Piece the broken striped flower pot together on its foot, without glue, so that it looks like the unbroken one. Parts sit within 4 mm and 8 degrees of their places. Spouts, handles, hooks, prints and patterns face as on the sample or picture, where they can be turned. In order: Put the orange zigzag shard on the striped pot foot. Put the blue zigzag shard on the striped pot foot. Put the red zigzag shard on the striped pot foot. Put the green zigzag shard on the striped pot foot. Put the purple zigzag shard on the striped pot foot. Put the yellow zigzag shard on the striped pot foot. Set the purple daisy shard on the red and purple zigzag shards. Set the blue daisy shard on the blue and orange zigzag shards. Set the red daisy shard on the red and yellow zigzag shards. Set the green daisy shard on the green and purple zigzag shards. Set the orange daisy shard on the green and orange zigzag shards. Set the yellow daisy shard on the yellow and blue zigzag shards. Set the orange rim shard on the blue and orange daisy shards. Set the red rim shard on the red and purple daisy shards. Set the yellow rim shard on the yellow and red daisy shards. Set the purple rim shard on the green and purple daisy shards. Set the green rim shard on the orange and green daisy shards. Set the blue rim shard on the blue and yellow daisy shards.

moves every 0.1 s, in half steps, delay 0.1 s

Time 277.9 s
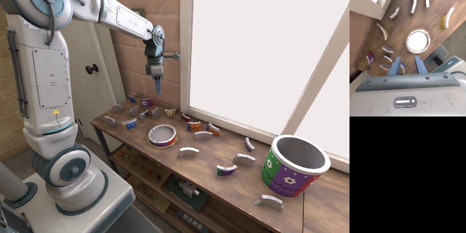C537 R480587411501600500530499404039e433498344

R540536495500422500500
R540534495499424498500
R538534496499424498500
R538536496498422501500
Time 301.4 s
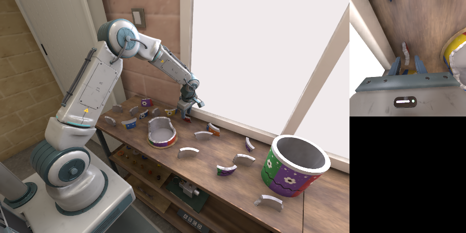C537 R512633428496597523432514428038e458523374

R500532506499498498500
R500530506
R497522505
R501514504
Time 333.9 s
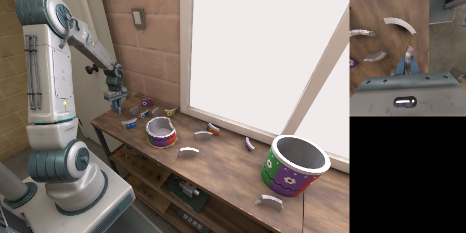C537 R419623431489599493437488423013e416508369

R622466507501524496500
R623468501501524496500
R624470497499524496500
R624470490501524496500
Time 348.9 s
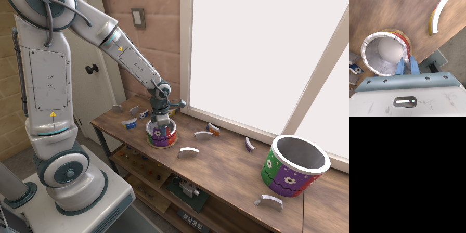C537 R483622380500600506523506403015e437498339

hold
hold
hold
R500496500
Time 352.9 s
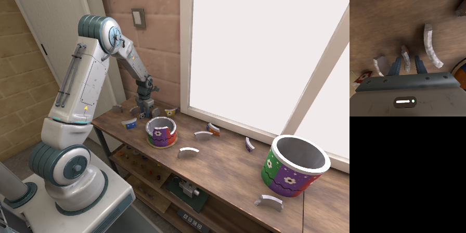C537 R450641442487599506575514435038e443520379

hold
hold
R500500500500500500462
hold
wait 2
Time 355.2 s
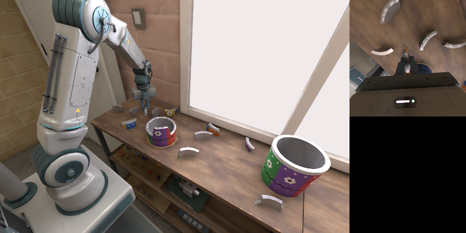C537 R457618425494600501588505548013e446506356

R534460480499422496500
R537474485499422498500
R540488489499422498500
R541504491498424499500
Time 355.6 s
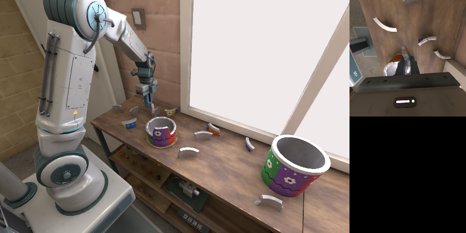C537 R465609420498600498541503591013e449504349

R542514493498428499500
R538520494498440499500
R531522491498454499500
R520522490499468498500
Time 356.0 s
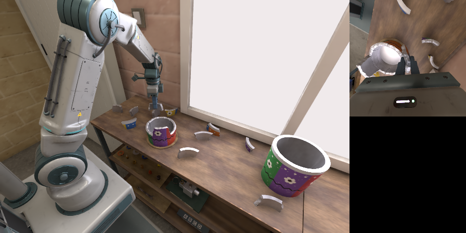C537 R474612419501600495494505600013e455507350

R512520490500482500500
hold
R501502498500498500500
R500500500
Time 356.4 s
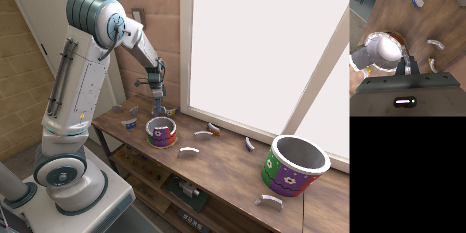C537 R476616417501600495482505598013e457508350

hold
R500500500
R501500496
R502500491
R503502489500502500500
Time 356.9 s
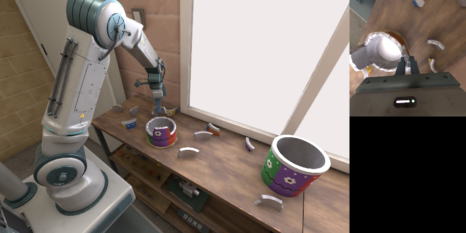C537 R476616417502600495482505598013e457508349

R503504489
R501504489
R501504489
R502506491
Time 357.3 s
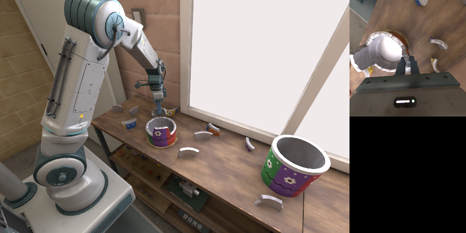C537 R476617414502600495483505598013e456507348

R502508493
R501510496
R501510496
R501510498
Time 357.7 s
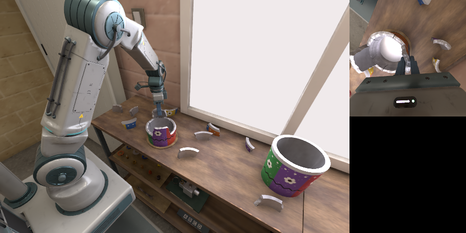C537 R477619413502600495483505598013e457508348

R499510498
R500508500
R500506500
R500504500
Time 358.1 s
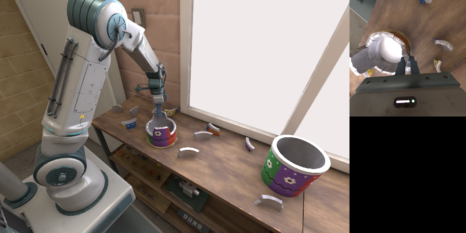C537 R477620413502600495483506598013e458508349

R500500500
hold
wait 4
R500500500500500500525
hold
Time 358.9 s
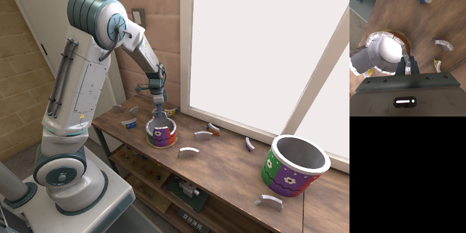C537 R477621413502600495483505598017e458508349

hold
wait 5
R500498500
R500490500
R500480500
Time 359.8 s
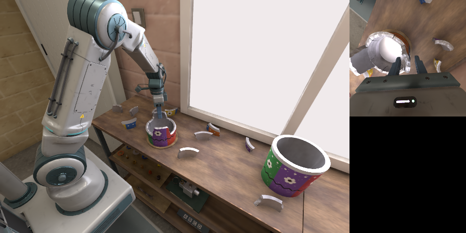C537 R477620413502600495483506598038e457508349

R497462503
R491446507500502500500
R472440518500506500500
R449446533501512498500
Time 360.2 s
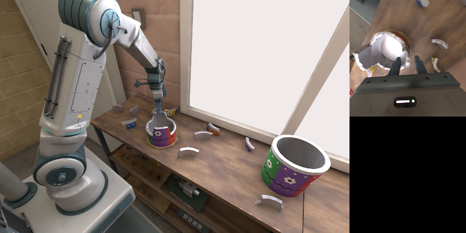C537 R476613413502600495483505598038e454506347

R422470549501516498500
R404496558501520498500
R395520564501522498500
R393534565501522498500
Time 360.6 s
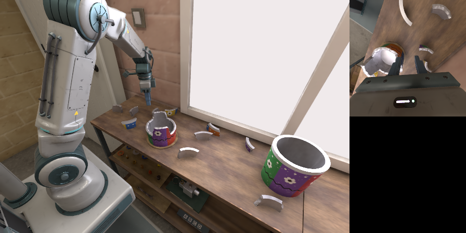C537 R458607424503600496497504600038e447505353

R392540565504522499500
R392540565504522499500
R393540563503522497500
R393542565503522497500
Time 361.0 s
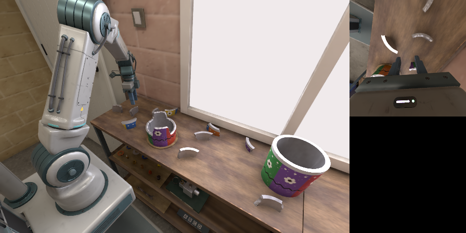C537 R435615438504600497513502599038e441511368

R397540562504522499500
R399536561504520499500
R413530553504518499500
R427526543502514499500
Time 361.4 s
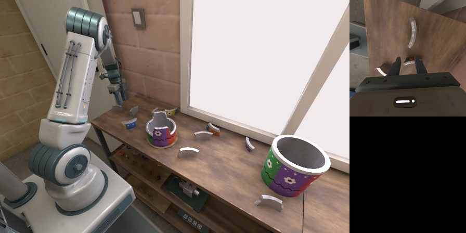C537 R413623452505600499528500596038e432519382

R452520530502510499500
R472518518502506499500
R488512508
R497506503
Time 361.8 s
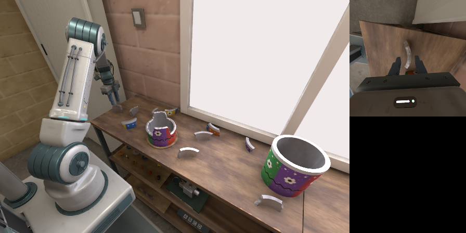C537 R404627457505600499534499594038e427524388

R500500500500500500500
hold
hold
R501506502
R503512503
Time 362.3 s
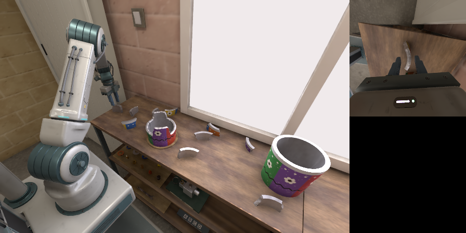C537 R404628457505600499535499594038e427524388

R503526503
R503538503502500499500
R502544501
R502542501
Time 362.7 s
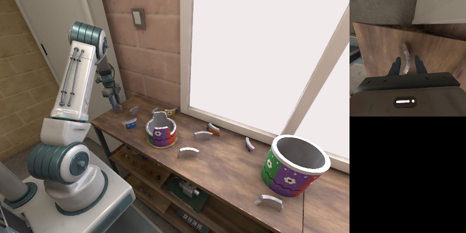C537 R404634458506600500534498594038e427527391

R504534499
R502522499
R502512499
hold
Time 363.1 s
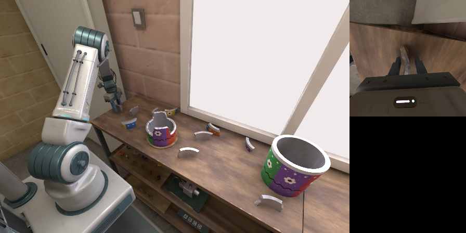C537 R405640458506600500534498594038e427530393

R500500500
hold
R500498500500500500463
R500500500
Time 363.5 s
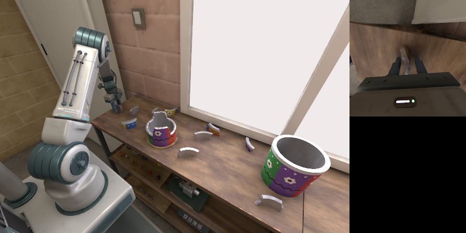C537 R405641458506600500534498594027e427530393

hold
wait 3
R500498500
R500492500
R500480500
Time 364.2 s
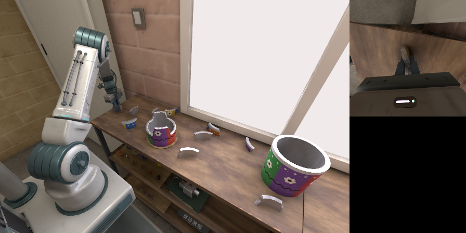C537 R405641458506600500534498594013e427530393

R506464507
R514448513
R536442517500508500500
R561442512501516502500
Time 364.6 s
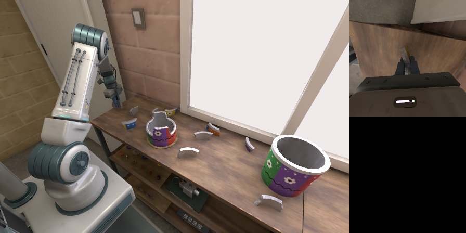C537 R408631461506600500536498593013e429526390

R588452503501526502500
R609462490502536501500
R619470479503542503500
R622474470503544503500
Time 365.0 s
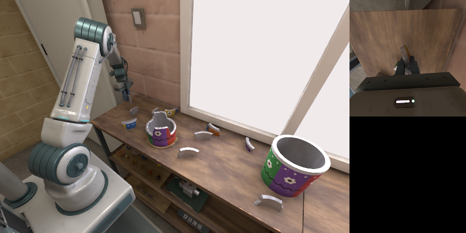C537 R430622459504600501558497582013e437521383

R623480464501544502500
R622482460501544502500
R619482457501546504500
R617482449501548504500
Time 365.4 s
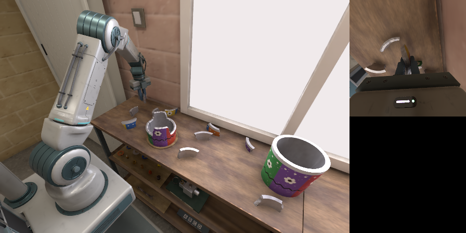C537 R456618451501600501581498558013e446517374

R612484442501548502500
R609484436499548502500
R607484431499548504500
R603484424499548504500
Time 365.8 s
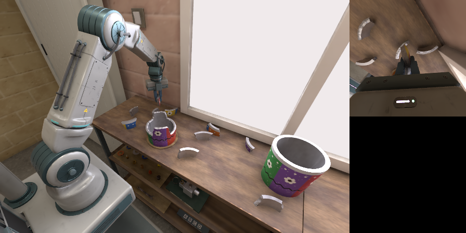C537 R476615440499600501595500530013e451515368

R595484416499546502500
R587484409499546502500
R578490399499546504500
R569494391499544504500
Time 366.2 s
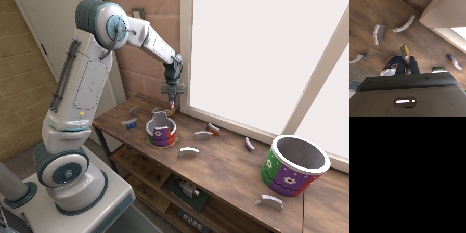C537 R496612421497600501600503496013e455511358

R546500388499540502500
R520508386498532501500
R495516402498522501500
R479520423499512502500
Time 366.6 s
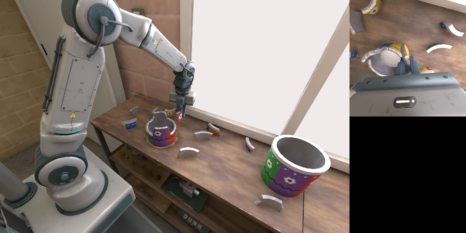C537 R504613398496600502595505469013e455506347

R475522453498506501500
R479520477
R488512493
hold
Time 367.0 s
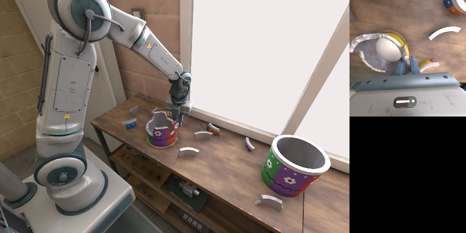C537 R499618389495600501594505466013e452504343

R498500501501500502500
hold
R500500500
R498500501
